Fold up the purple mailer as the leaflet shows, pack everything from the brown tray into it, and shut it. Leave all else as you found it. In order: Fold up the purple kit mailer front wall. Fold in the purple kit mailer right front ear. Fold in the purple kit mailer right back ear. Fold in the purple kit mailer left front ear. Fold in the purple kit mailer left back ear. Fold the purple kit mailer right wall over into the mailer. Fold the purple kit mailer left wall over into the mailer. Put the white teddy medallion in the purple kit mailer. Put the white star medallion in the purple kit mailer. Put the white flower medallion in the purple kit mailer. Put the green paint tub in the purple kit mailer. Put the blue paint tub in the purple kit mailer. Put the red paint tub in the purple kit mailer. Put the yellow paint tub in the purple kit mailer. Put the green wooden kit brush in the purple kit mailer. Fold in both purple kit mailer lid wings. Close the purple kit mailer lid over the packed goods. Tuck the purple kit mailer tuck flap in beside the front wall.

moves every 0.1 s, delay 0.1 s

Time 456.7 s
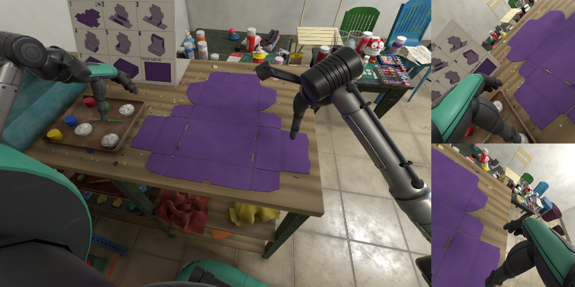C553 R547595339501600501542499591096t515488623i521606624m504606625r487607622l472604602e578582250 L431587353500600501458501409096t515512623i521394624m504394625r487393622l472396602e393578262 E525545

hold
R510497502e508495500 L513499507
R525494505499499501500e516491499 L533497519499501500500
R536491508498498501500e518489499 L548496528498502501500
R540492509e516490499 L553496531498502501500
R538491508499499501500 L552496530499501501500
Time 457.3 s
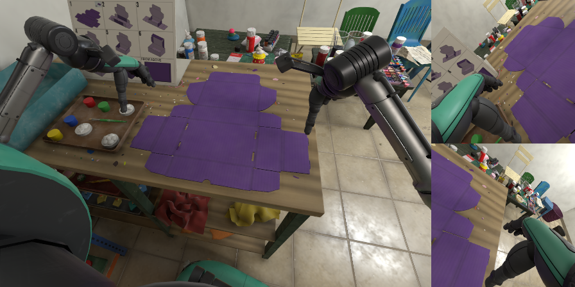C553 R557592341500600499540501592096t515488623i521606624m504606625r487607622l472604602e582579250 L445586361499600498456498410096t515512623i521394624m504394625r487393622l472396602e392572273 E525545

R536491507499499501500 L548496528500501500500e515480545
R535490507499498501500 L547496527500501500500e530498542
R537492507498498501500 L550497528499502499500e543510542
R539491508 L553496530499502500500
R539492508498499500500 L554496530499502500500
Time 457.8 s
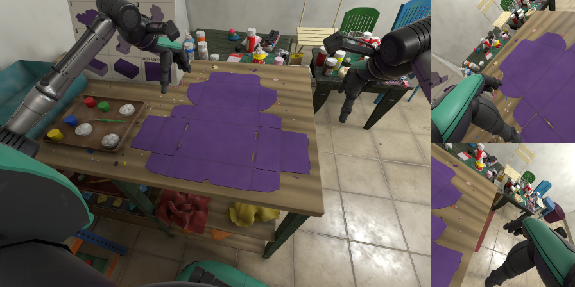C553 R575589345498600496537504593096t515488623i521606624m504606625r487607622l472604602e589574250 L467585374498600496454495411096t515512623i521394624m504394625r487393622l472396602e403565297 E525545

R539490509499498501500 L554495530500502500500
R537491508499498501500 L554495529500502500500
R538491507499499501500 L554495528499502501500
R538490508499499500500 L554496528499502501500
R531492506499499500500 L545497523
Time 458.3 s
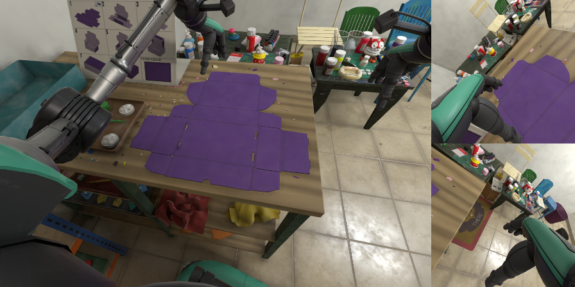C553 R597584349497600493535508593096t515488623i521606624m504606625r487607622l472604602e594566251 L497583391496600492451491413096t515512623i521394624m504394625r487393622l472396602e432564314 E525545

R516496503 L525498512
R504498500
hold
L499499500
hold
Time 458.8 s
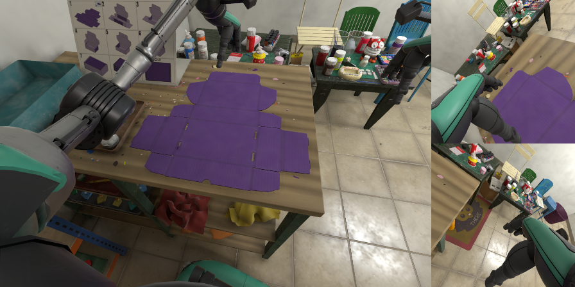C553 R603582351497600492534509594096t515488623i521606624m504606625r487607622l472604602e595563253 L505582395495600492451491413096t515512623i521394624m504394625r487393622l472396602e444560318 E525545

hold
hold
hold
B493502507
B479505519
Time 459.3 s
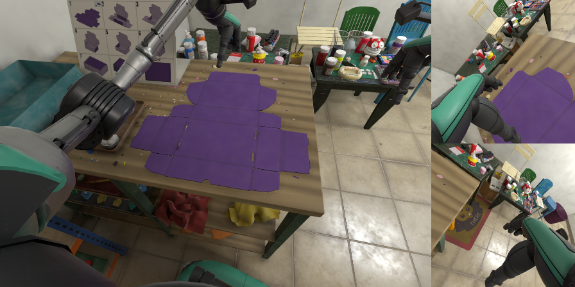C553 R603582351497600492534508594096t515488623i521606624m504606625r487607622l472604602e595563253 L505582396496600493451492413096t515512623i521394624m504394625r487393622l472396602e444560318 E525545

B463507532
B452509542
B445511548
B445511548
B451509543
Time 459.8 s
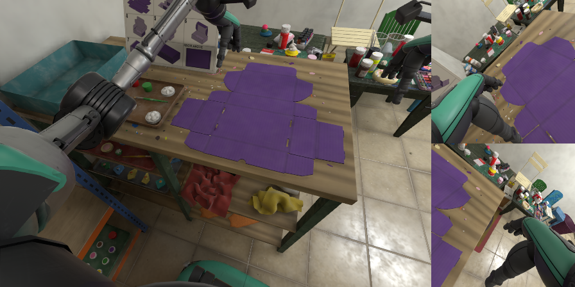C553 R603582351497600492534508594096t515488623i521606624m504606625r487607622l472604602e598563254 L506582396496600493451492413096t515512623i521394624m504394625r487393622l472396602e449560321 E525545

B462507534
B477505521
hold
hold
hold
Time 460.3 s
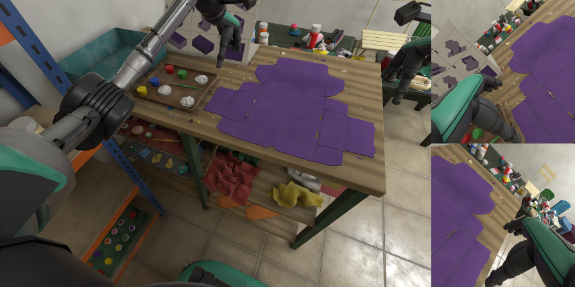C553 R603582351498600492534508594096t515488623i521606624m504606625r487607622l472604602e595563254 L506582396496600493451492413096t515512623i521394624m504394625r487393622l472396602e445561318 E525545

hold
hold
hold
hold
hold
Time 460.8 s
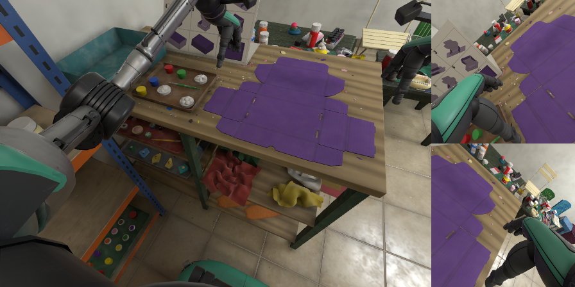C553 R603582351497600492534508594096t515488623i521606624m504606625r487607622l472604602e595563253 L506582396496600493451492413096t515512623i521394624m504394625r487393622l472396602e445560318 E525545

hold
hold
hold
R500505500e498508502 L500505500e502508500
R500516500e496520504 L500515500e505521501
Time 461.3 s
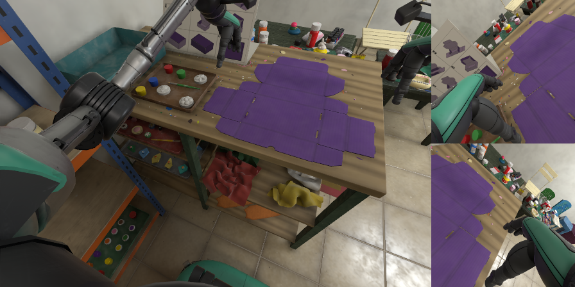C553 R603582351497600492534508594096t515488623i521606624m504606625r487607622l472604602e595563253 L505582396496600493451492413096t515512623i521394624m504394625r487393622l472396602e444560318 E525545

R500527501499500500500e496531505 L501526500499500501500e506532501
R500530501e497535505 L501530501e505535502
R500526501e499534505 L501527501e503534503
R500521500500500500500e500532505 L499522500e502532504
R500518499e500531506 L499518499e502531504
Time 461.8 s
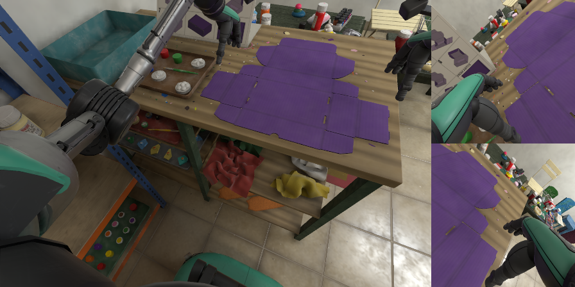C555 R600584347497600491534509594096t515488623i521606624m504606625r487607622l472604602e591566250 L503584391495600492451491413096t515512623i521394624m504394625r487393622l472396602e444563313 E525545

R499516499e500531506 L500516499e503531505
R499509499e500528508 L500509499e504528506
R499501500e499516507 L500500499500500499500e504516504
R500496500501500500500
hold
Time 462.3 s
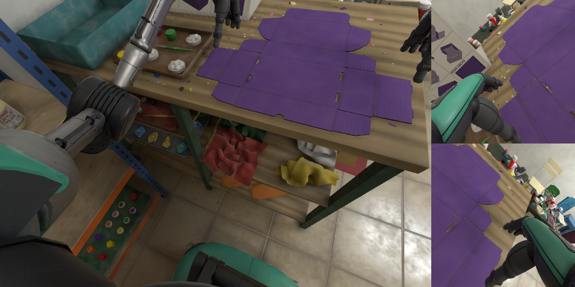C558 R597577342497600492534509594096t515488623i521606624m504606625r487607622l472604602e588568249 L500577386496600492452491413096t515512623i521394624m504394625r487393622l472396602e443566310 E525545

hold
L500502500
E496497
E476482
E446460
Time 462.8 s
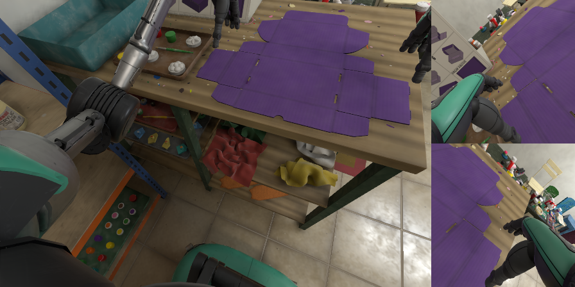C558 R597577343497600492533508594096t515488623i521606624m504606625r487607622l472604602e588568250 L499577386496600492452491413096t515512623i521394624m504394625r487393622l472396602e443566310 E525545

E417439
E405431
E416439
E445460
hold
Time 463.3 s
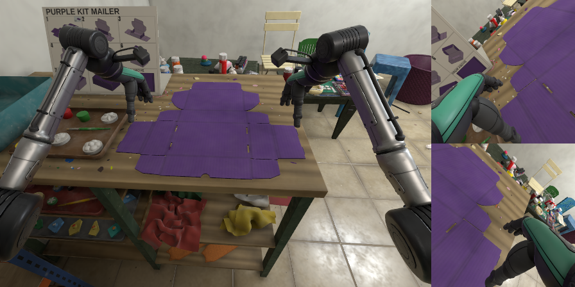C544 R551582366500600492498508600096t515488623i521606624m504606625r487607622l472604602e575573276 L444582373499600491485491401096t515512623i521394624m504394625r487393622l472396602e418570282 E504530

hold
hold
hold
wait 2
R495511498 L498511498
R491523497499499499500 L496522497
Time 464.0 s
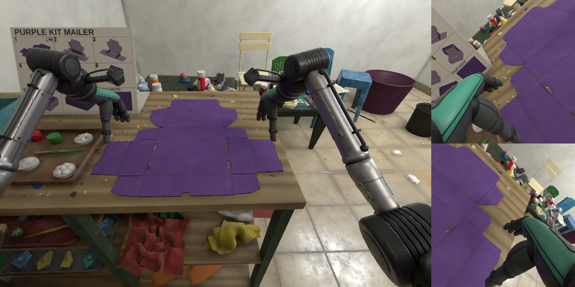C540 R538584369501600492489508599096t515488623i521606624m504606625r487607622l472604602e570574282 L431584366500600491495491401096t515512623i521394624m504394625r487393622l472396602e413572273 E498526

R490530497 L496530497500500501500
R493528498 L499528498
R497518498 L501519498
hold
hold
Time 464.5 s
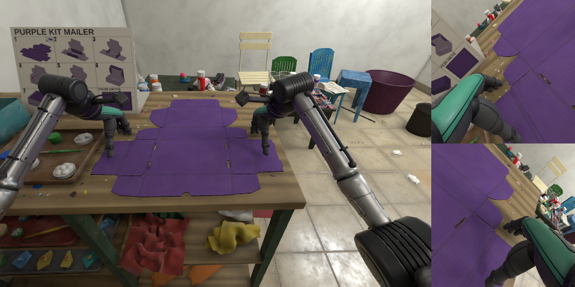C540 R534596368502600491488509599096t515488623i521606624m504606625r487607622l472604602e569579279 L430596365499600491495491401096t515512623i521394624m504394625r487393622l472396602e412577268 E498526

hold
R500501500
R500503500 L500502500
R500504499 L500504500
R500505499 L500505500
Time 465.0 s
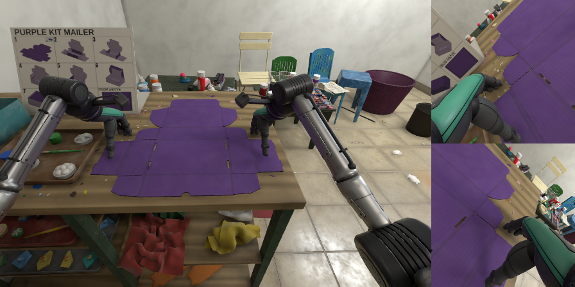C540 R534596368502600491488509599096t515488623i521606624m504606625r487607622l472604602e569580278 L430596365499600491495491401096t515512623i521394624m504394625r487393622l472396602e412578268 E498526

R500506500 L500505500
R500499500 L500499500
R500499500
hold
hold
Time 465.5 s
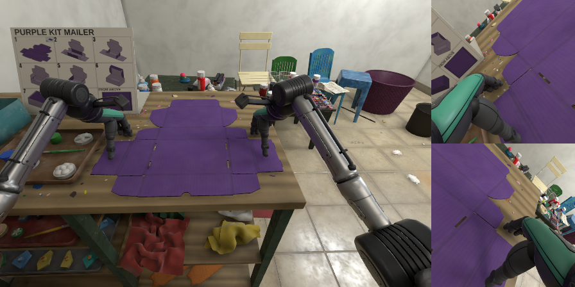C540 R534596368502600491488509599096t515488623i521606624m504606625r487607622l472604602e570580278 L430597365499600492495491400096t515512623i521394624m504394625r487393622l472396602e412578268 E498526

hold
hold
R498502498500500501500 L502501498500500499500
R497504496 L504503496
R497504496 L504502496
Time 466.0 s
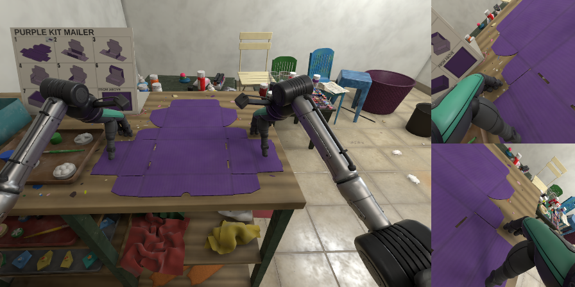C540 R534597368501600492488508599096t515488623i521606624m503607625r487607622l472604602e570580278 L430597364500600492495492400096t515512623i521394624m504393625r487393622l472396602e412578268 E498526

L502502498
Rm502497501
hold
R500503498m502496502 L500502499m501501501
R502503491 L501503492m501502501
R505503483m502495502 L503504483
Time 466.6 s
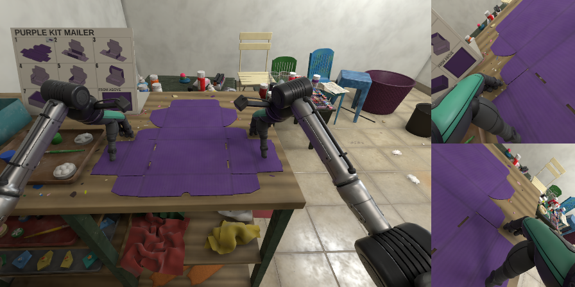C540 R533597367501600493488507599096t515488623i521606624m503609625r487607622l472604602e570581277 L431597364500600492495492400096t515512623i521394624m504393625r487393622l472396602e412579267 E498526

R508503476 L507504476
R511503473m500493501 L511503474m500505501
R512503473m500493501 L512503473m500506501
R513503473m499493501 L512503473m500506501
R513503473m499493501 L513503473m501506501
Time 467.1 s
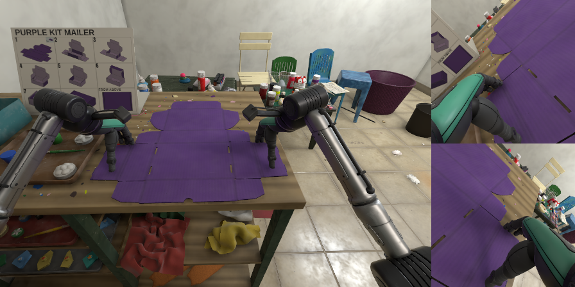C540 R537597356501600493488507599096t515488623i521606624m505608625r487607622l472604602e576587270 L435597353500600493495493400096t515512623i521393624m504391625r487393622l472396602e409584260 E498526

R513503473497501500500 L513503473m501506501
R513502473m499494501 L513503473i500501500m501506501
R514503473m499495501 L513503474
R514503473 L513503474497501500500
R514503473m499496501 L513503474m500505502
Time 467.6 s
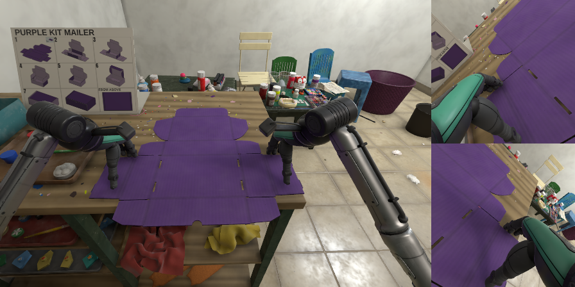C540 R543597344500600493488507599096t515488623i521606624m505605625r487607622l472604602e583592261 L441598341500600494495494400096t515512623i521394624m504394625r487393622l472396602e407589252 E498526

R513503473 L512503473i501501501
R513503475m499497501 L512503475
R508502483 L508503483i500501500
hold
R501503499 Li500499500m501505501
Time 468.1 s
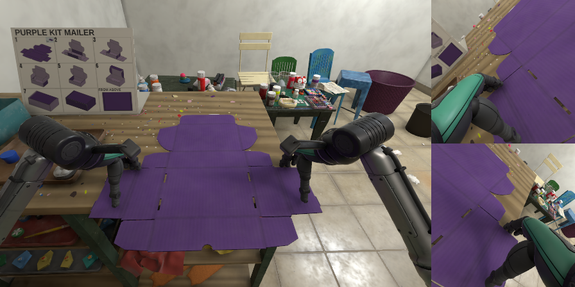C540 R549597331500600493488507599096t515488623i521606624m504606625r487607622l472604602e589595251 L447597328500600493494493400096t515512623i521395624m504394626r487393622l472396602e406591247 E498526

Li500500501
R501500500 L501502499t500498501i500507502m501502501r500503500l500502501
R501486500499499500500m499497501 L502493499t500492501i500514501m500501500r500508500l500506503
R503472503500498501500 L506485498t500488501i500511500m500500499r500512500l500508504
R507472509503493502500m500502500 L516484496499501500500t500487501i500507499r500512500
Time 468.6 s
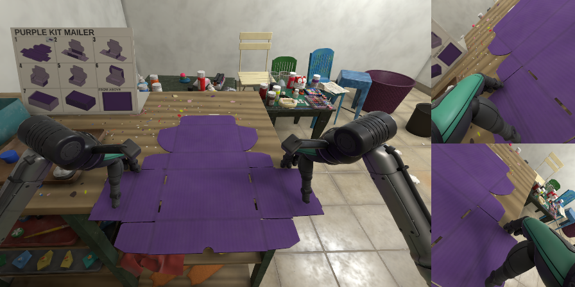C540 R550595330501600491488509599096t515488623i521606624m503603626r487607622l472604602e589594252 L447596327500600492494492401096t515510624i521402627m504395626r488397622l472398604e406591247 E498526

R512484514504487503500m501503499 L528491494i500506499m500499500r500512500l500505502
R516495517506484504500m501503499 L536497492500502500500i500505500r500505500l500507503
R517499519507483504500 L538500492t500497498i500505500r500505500l500509503
R517500519507482504500 L538501492500502500500t500501500m500502500r500498500l500502501
R517499520508482505500 L539501491500502499500t500488500i500509499m500507500r500499500l501500500
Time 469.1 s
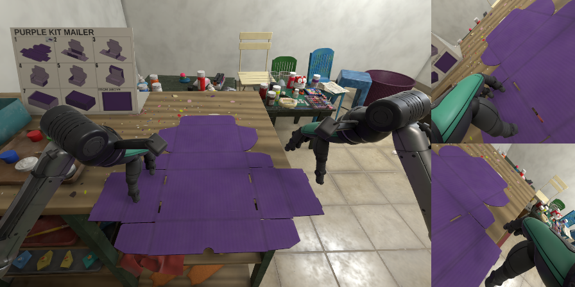C540 R555588338497600499466500594096t515488623i521606624m504606625r487607622l472604602e592590255 L461592324500600491492491401077t515496625i521414625m504394625r488412622l472410609e412591253 E498526

R517500520508482505500 L539501491500502499500t500496500i500501500m500504500r500503500l500502500
R517500520508482504500 L539501491500502500500t500498499m500508500
R517500520507482504500 L539502491500502500500t500502499m500511500
R517500519507483504500 L539501491500502499500m500512500
R516500519507483504500 L538502491500502499500t500499500i500501500m500507500
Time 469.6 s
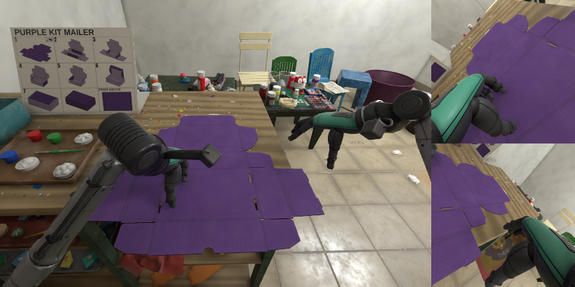C540 R564587349488599509438485577096t515488623i521606624m504606625r487607622l472604602e594587257 L482593320499600491488491401066t515491624i521416625m504405625r488415622l472413609e424593259 E498526

R515500519507484504500 L535502492500502500500t500485500i500507500m500501500
R509502517507488504500 L526505494t500500501i500499500m500502500
R502504514506493504500 L516508496t500503500i500498500m500504500
R497505512504497504500 L507510497
R495504510503499504500 L502510498
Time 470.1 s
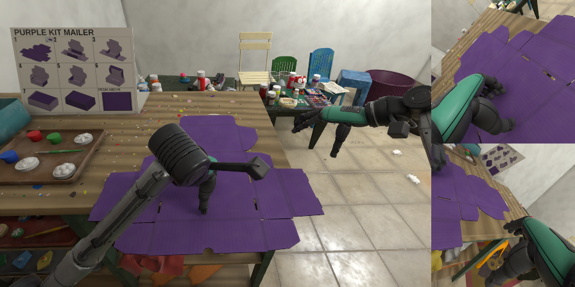C540 R569588358478596516423472557096t515488623i521606624m504606625r487607622l472604602e593583264 L497595316499600491486491401058t515488625i521417626m504413625r488415622l472413609e433594261 E498526

R496503506 L499507499m500501500
Li500499500
L499505500
hold
Lm500501501
Rt517509502i501507497m500503500r500501500 Li500498500
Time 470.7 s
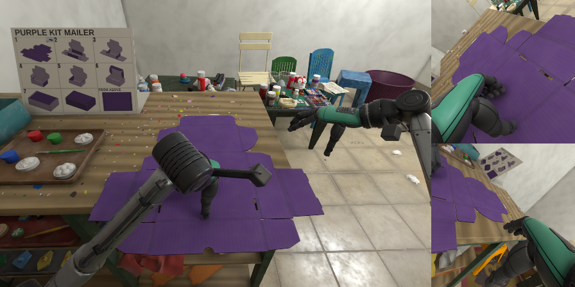C540 R568589361474595518423468556096t515488623i521606624m504606625r487607622l472604602e591583266 L498597316500600493486493401059t515491624i521417625m504416625r488415622l472413609e433595260 E498526

Rt548539497i502518491m500516497r499508497l499502499
Rt559569479i504531480m500529491r498521491l496506496
Rt536587460i505530477m500537482r497525486l492512490 Li500497500
Rt495580455i503518484m501525486r496526482l491514488
Rt478550470i502506493m501514489l492513487
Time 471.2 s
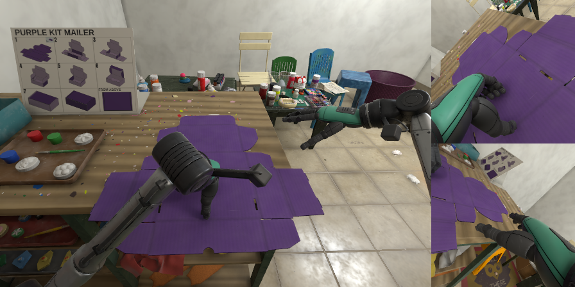C540 R568589361474595518423468556057t580568596i526639603m504642612r485630610l466612597e591583266 L498597316500600493486493401059t515491624i521417625m504416625r488415622l472413609e433595260 E498526

Rt482520489i501503496m500508492r498509491 Li500497500
Rt489506499r499504495
R499502501501500501500t495503499l499502497 L499505499499500500500i500497500
R496512506502500502500t497502499 L499505498505500500500
R493523510503500504500l500500499 L499505497511500501500i500497500m500500501
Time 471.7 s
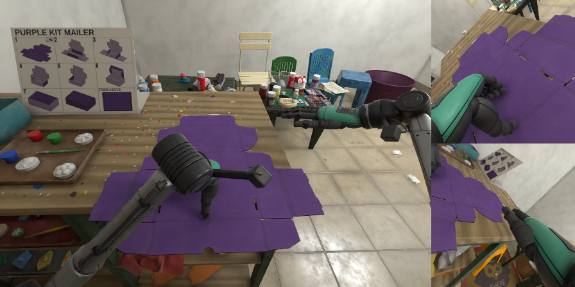C540 R567590362473594519424467556030t556604575i527644597m504654602r482645597l460621587e591583265 L498597316500600494486494401060t515491624i521416625m504416625r488415622l472413609e432595260 E498526

R490529512503500504500t501500500l500500499 L499505496515500501500
R489530512504501505500l500500499 L499504496516500501500i500501500
R485529511504502504500l500501499 L499504496514500500500i500502500m499499501
R481527510505502504500l499504495 L499504497512500500500
R475521510505500503500t499500500 L499504498510500501500
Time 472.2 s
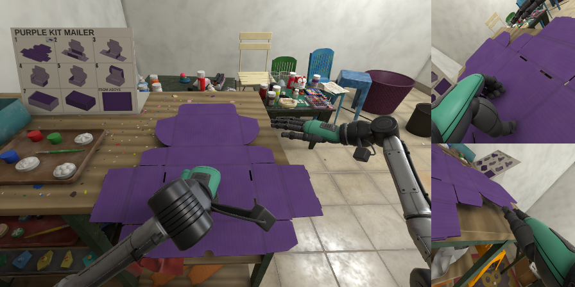C540 R562603367467591524427459554030t557604574i527644597m504654602r482645597l461619590e585587265 L498598315499598518486518403060t515491624i521414625m504416626r488415622l472413609e425597254 E498526

R469517509504498502500 L499504499508500501500
R461509510502494501500 Lm500498500
R454503510501490500500
R452498510501488500500
R456498509502488500500 L499503501497500500500m500498500e499498503
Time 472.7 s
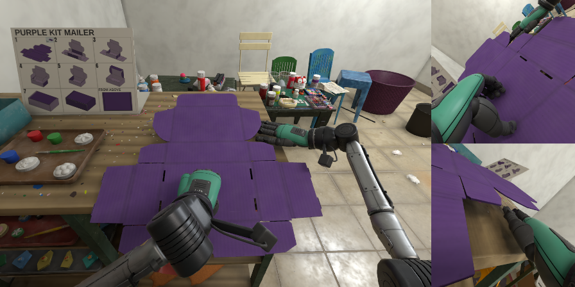C540 R542610373461588526424453545030t556604574i527644597m504654602r482645597l460621588e576588269 L498598315499596529485529405060t515491624i521415625m504416626r488415622l472413609e422597252 E498526

R472494508506491501500 L499503503491500500500t499499501
R488492506510494503500 L499502505485500500500m500498500
R498489506513495505500 L499503505482500500500
R499487506515494505500 L499503504482500500500
R498484506517493505500 L499504503483500500500
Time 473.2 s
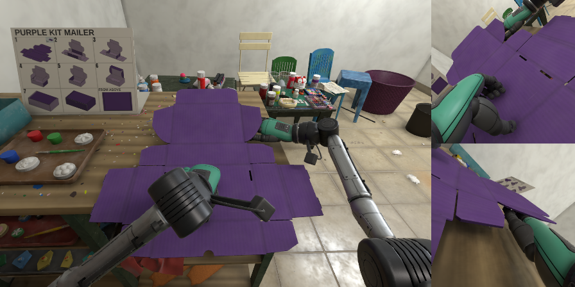C540 R532606377453582533421445525030t556604574i527643597m504654602r482645597l460621588e570584275 L498597316500599510485510402059t515490625i521415625m504416625r488415622l472413609e427596256 E498526

R498484505517493505500i499500500 L500505503485500501500t500501499
R499482504517492504500i500500499 L500507502489500501500
R499481503517492502500 L499508501492500501500i500500501
R499478501517492501500 Lm500497502
R499478499517492500500i500501499
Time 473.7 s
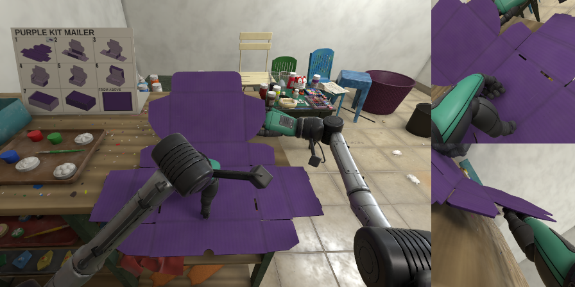C540 R530597379443566549423437496029t556604574i527642598m504654602r482645597l460621588e569581278 L498597316500600494486494401060t514491624i521416625m504416625r488415622l472413609e432595260 E498526

R500476497517492498500 Lm501497501
R501475495517493497500t499501500
R501475492517494496500i500502498 Li501500500
R501477490517494495500t499501499
R501477489517494495500t500501499i500502498 Lm500496501
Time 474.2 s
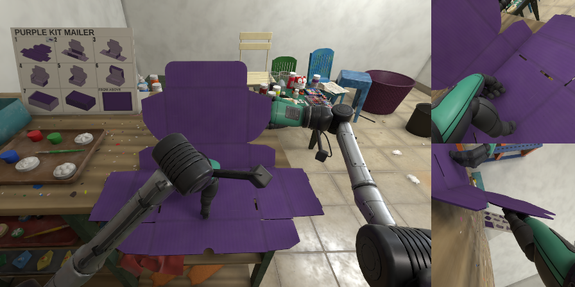C540 R530584377440552560422447467030t556603575i527643597m504654602r482645597l460621588e569580278 L498597316500600494486494401060t514491624i521416625m504416625r488415622l472413609e432595260 E498526

R501478487517494495500
R501479485517495495500t500501498
R500480483517495495500t498502498i500499501
R500481481517496495500
R501482480518497495500t501501498
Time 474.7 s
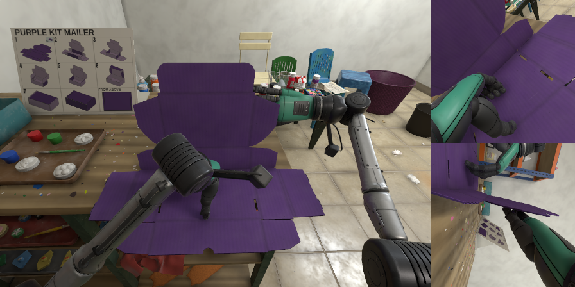C540 R530573370439539568421467448030t555604575i527644596m504654602r482645597l460621588e571584275 L498597316500600494486494401060t514491624i521416625m504416625r488415622l472413609e432595260 E498526

R501485477518498496500t501500498
R501488475518498498500t499501499
R501491474519498499500t501500499
R501493474519499500500 Li500500501
R501496473519500501500l500500499
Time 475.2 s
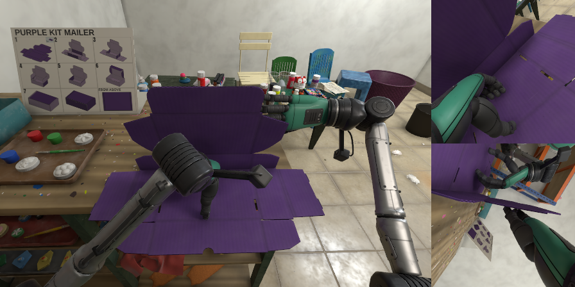C540 R530564357438516577422493438029t554605574i527644597m504654602r482645597l460621587e573592266 L498597316500600494486494401060t514491624i521416625m504416625r488415622l472413609e432595260 E498526

R501497474518500501500 Lm500495501
R501499484511499500500t502500499l500500499 Lm500496501
R500500495504499500500l500503496
Li500500499
Rt502499499
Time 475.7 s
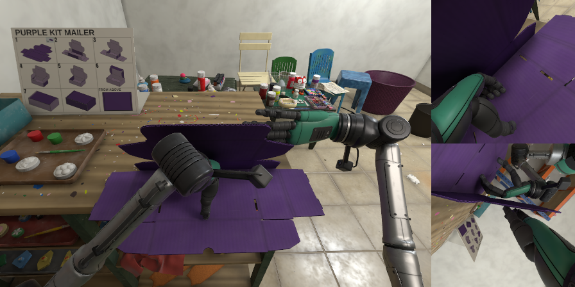C540 R531562349438499578422506438029t555604574i527644597m504654602r482645597l461619590e572599256 L498597316500600494486494401061t514491624i521415626m504415626r488415622l472413609e432595261 E498526

R500501502498500500500
R500502512492500500500t503499500
R499503523485500500500t503499500 Li499501500
R499504528481499499500
R499506528480500499500t501500500l499502497
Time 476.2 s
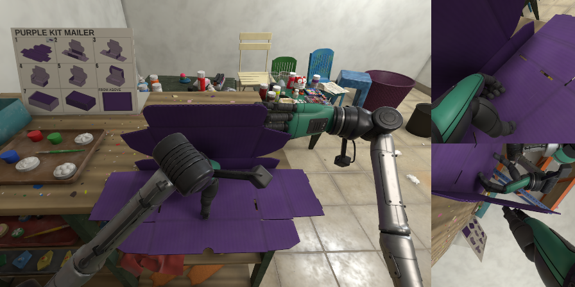C540 R530563353438508578422498438030t557604574i527644597m504654602r482645597l461621588e573596260 L498597316500600494486494401061t514491624i521415625m504415625r488415622l472413609e432595261 E498526

R499509528480501500500
R499512527480501502500t499500500
R500514524481502503500 Li500500501m500497502
R499517522481503504500
R499519520481504505500
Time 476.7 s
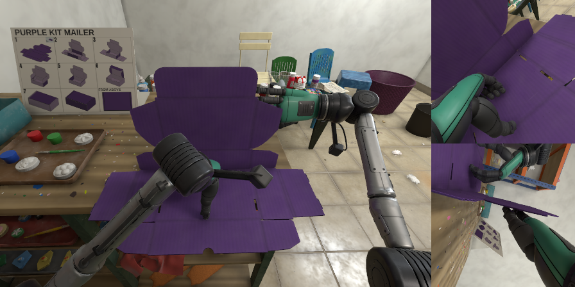C540 R530570368438535570422474444030t556603574i527644597m504654602r482645597l461620589e573586272 L498597316500600494485494401060t514491624i520416626m504416625r488415622l472413609e432595260 E498526

R500521518482504506500t502500499 Li501500500
R500522516482505506500t503500499
R500523515482506506500
R499523513482506505500t499500500
R499524511482506505500t498501500
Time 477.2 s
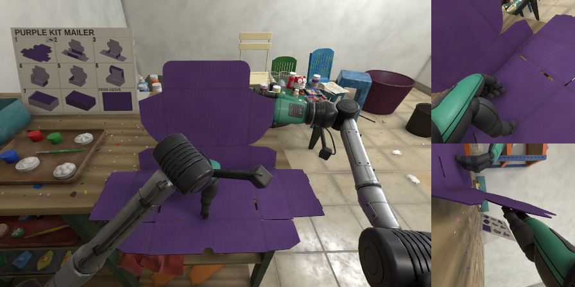C540 R530580375438548562422452460030t558603574i527644597m504654602r482645597l461620589e570581278 L498597316500600494485494401060t514491624i521416626m504416626r488415622l472413609e432595261 E498526

R499524509482507504500t497501500
R500525507482507503500
R502524504483508503500t499500501 Li500500499m499496501
R507523501484509503500
R520520495488511504500 Li500499500
